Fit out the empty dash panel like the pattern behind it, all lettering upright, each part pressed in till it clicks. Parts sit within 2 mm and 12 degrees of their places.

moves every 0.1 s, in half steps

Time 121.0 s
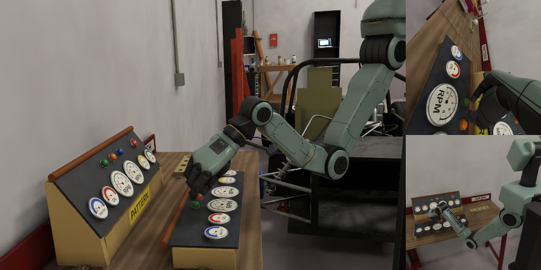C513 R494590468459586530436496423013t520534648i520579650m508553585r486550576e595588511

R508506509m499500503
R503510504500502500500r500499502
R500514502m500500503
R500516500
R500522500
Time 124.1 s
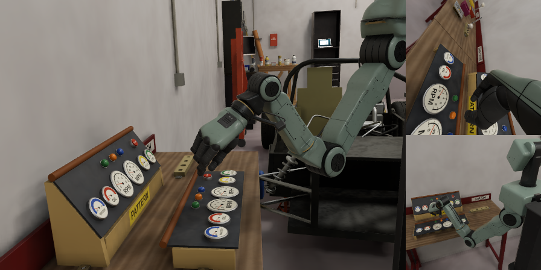C513 R499574471459586530435496424013t520534648i521580651m508552590r486548579e591585509

hold
hold
hold
hold
hold
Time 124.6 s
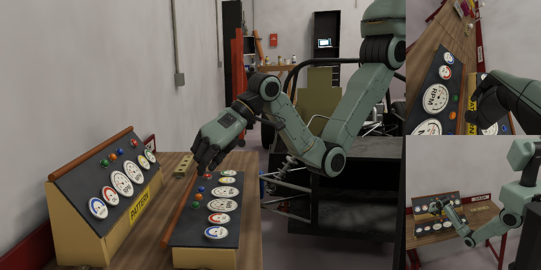C513 R499574471459586530435496424013t520534648i521580651m508552590r486548579e591585509

done
